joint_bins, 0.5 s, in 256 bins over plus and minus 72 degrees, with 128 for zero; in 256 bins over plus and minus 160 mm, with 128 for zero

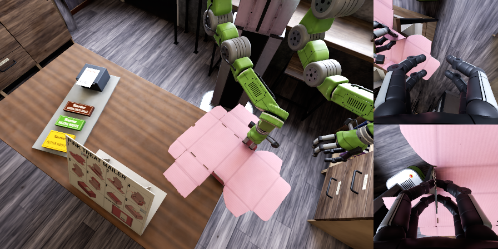R joints -39 6 66 19 37 -113 105, 463 117 41, -1 -1 -100, 88 -47 0, 0, tips 18 -7 146, 18 6 146, -18 6 146, -18 -7 146. L joints 32 -8 73 53 96 -165 -36, 481 359 172, 14 -28 -95, 0 96 -28, 39, tips 18 28 147, 18 -27 147, -18 -27 147, -18 28 147. Torso joints 699. Base. Camera 887 -82 880, -44 -12 -89, -31 95 3

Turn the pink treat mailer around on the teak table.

137 166 97 111 121 142 160 0 128 128 128 128 128 128 128 128 128 128 128 128 128 128 128 128 128 128 128 80 128 128 128 128 128 128 128 128 128 128 128 128 128 128 128 128
